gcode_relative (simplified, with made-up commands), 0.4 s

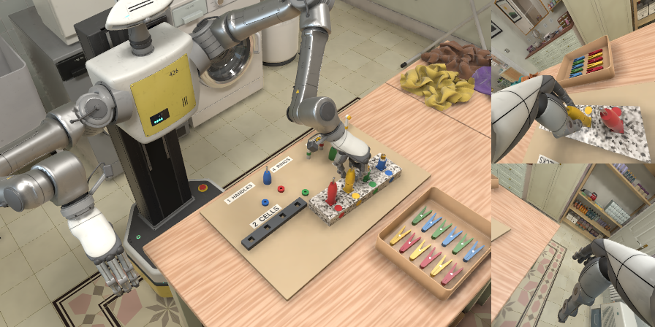R 553 -453 249, 0 0 -100, 98 -17 0, 104, tips 9 -10 133, 25 112 135, 7 113 135, -11 113 131. L 709 187 110, 0 1 -100, -89 -46 0, 10, tips 16 -32 134, 17 -69 135, 7 -47 71, -11 -45 62. Base. Camera 1128 -572 1076, -51 45 -73, 70 71 -6

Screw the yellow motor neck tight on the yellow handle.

T2 G91 G1 X-1.2 Y-0.4 Z-0.7 A-0.4 B0.3 C-42.8 S0.0
T2 M100 (thumb) 0.0 0.9 0.8
T2 M100 (middle) 0.0 -1.1 -1.9
T2 M100 (ring) 0.0 -2.1 -0.7
